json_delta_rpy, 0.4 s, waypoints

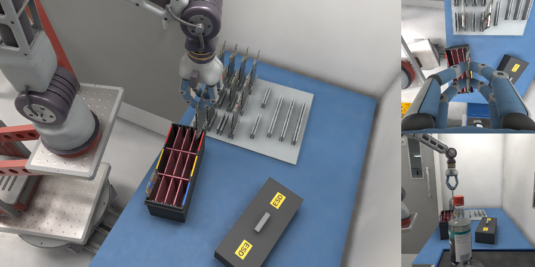R 691 26 304, -1 1 -100, 98 -20 -1, 0, tips 18 -8 146, 18 8 146, -18 8 146, -18 -8 146. Base. Camera 763 -469 916, -8 54 -84, 99 14 0

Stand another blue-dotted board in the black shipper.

{"arm": {"position": {"x": -65.9, "y": -153.1, "z": 30.3}, "rotation": {"roll": 0.0, "pitch": 0.9, "yaw": 2.2}, "thumb": {"thumb_x": 0.0, "thumb_y": 12.6, "thumb_z": -5.8}, "index": {"index_x": 0.0, "index_y": -18.6, "index_z": -9.7}, "middle": {"middle_x": 0.0, "middle_y": -19.7, "middle_z": -10.0}, "ring": {"ring_x": 0.0, "ring_y": 19.8, "ring_z": -10.0}}}
